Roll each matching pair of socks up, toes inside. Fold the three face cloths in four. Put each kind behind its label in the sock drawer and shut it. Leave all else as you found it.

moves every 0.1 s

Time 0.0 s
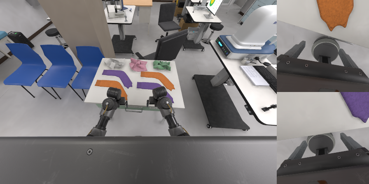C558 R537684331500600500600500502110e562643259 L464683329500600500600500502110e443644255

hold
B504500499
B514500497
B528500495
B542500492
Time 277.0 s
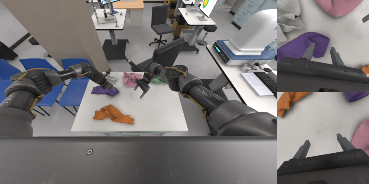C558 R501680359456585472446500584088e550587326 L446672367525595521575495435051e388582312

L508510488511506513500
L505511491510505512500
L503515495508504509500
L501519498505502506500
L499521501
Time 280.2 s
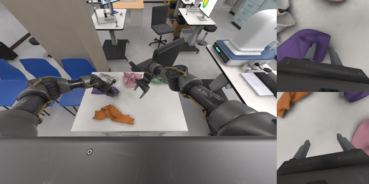C558 R501680359456585472446500584088e550587326 L448687364513594532570514430043e393592310

L499503502500500501494
L498502502501500502500
L498503502502500502493
L497502502502500502500
L498502502502500503494
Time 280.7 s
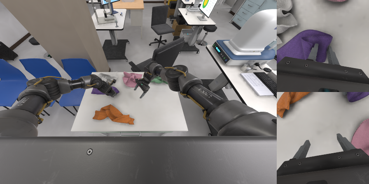C558 R501680359456585472446500584088e550587326 L446687365509593535570519431025e393592311

L497502502503500503500
L498503502504500504495
L497502502504500504500
L498502502504500505494
L497502503505500505500
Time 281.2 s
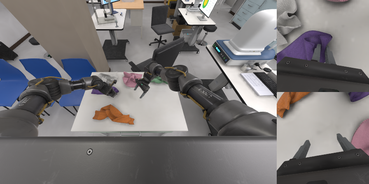C558 R501680359456585472446500584088e550587326 L445687366503591541568528432016e394592311

L498502502506500506492
L497502502506500506492
L497502501505500505495
L498502501503500503495
hold
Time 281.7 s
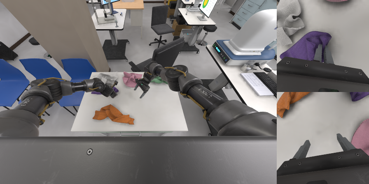C558 R501680359456585472446500584088e550587326 L445687367496588548565538435008e395593311

hold
L499502500500500501500
hold
hold
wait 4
L499497501498499498500
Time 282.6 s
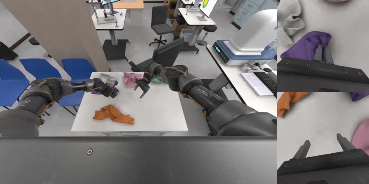C558 R501680359456585472446500584088e550587326 L445687367496588548565539435008e395594311

L498493501496498495500
L497487502493497492500
L496483502490496491500
L497481502489495489500
L496485502489494489500
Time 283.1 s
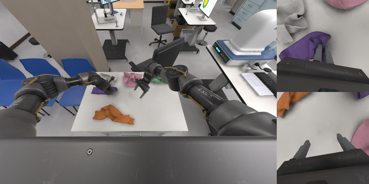C558 R501680359456585472446500584088e550587326 L443680368507593536574519435008e392589311

L495488503491493489500
L493490504492492488500
L492492503493491488500
L490493503493491488500
L490494503493491488500
